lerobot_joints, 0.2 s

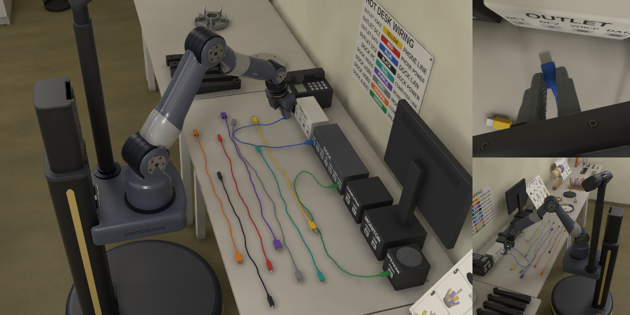R joints -24 44 76 0 39 1, 598 245 75, 34 15 -93, 40 -91 0, 14. Torso joints 383. Base. Camera -38 -1305 1280, 21 73 -65, 96 -26 2
{"j1.pos": -24.5, "j2.pos": 43.5, "j3.pos": 75.7, "j4.pos": -0.3, "j5.pos": 38.9, "j6.pos": 0.9, "grip.pos": 13, "t1.pos": 383.4, "forward.pos": 0.0, "left.pos": 0.0, "turn_left.pos": 0.0}

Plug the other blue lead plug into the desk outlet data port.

{"j1.pos": -21.6, "j2.pos": 43.2, "j3.pos": 77.5, "j4.pos": -6.1, "j5.pos": 38.0, "j6.pos": 14.4, "grip.pos": 0, "t1.pos": 383.4, "forward.pos": 0.0, "left.pos": -0.1, "turn_left.pos": 0.0}
